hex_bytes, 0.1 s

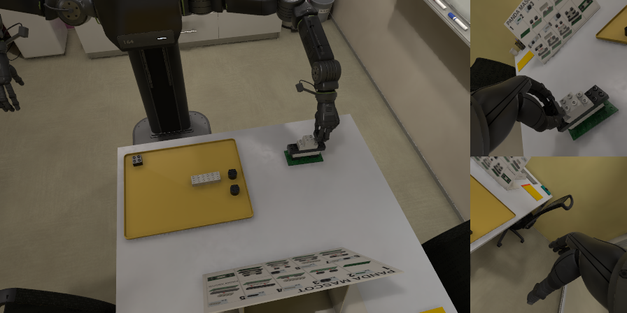R -595 651 670, 0 100 0, 20 0 -98, 81, tips 13 -10 103, 18 89 104, 3 90 105, -11 90 102, -24 88 86. L 284 834 688, 0 100 0, -15 0 99, 26, tips 13 -19 104, 20 -58 106, 5 -58 106, -8 -34 48, -18 -34 44. Base. Camera 1709, 1 81 58, 100 -1 0

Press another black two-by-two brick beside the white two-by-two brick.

8008008008008008000008008008008008008008008008008008008008008008008107FD825800800800DA8800800800800800800800800800800800800800800800800800800
